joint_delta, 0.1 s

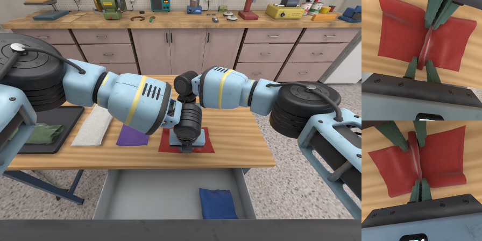R joints 107 5 -100 61 100 -85 -125, 536 -23 881, -20 0 -98, 1 100 -1, 4. L joints 123 5 -118 100 84 -62 97, 445 -21 882, 19 -1 -98, -1 -100 0, 24. Torso joints 446. Base. Head 0 49. Camera 169 0 1357, 66 0 -75, 0 -100 0

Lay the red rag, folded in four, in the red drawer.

R499500500499500501499496 L501506499506498501500500 B500500500
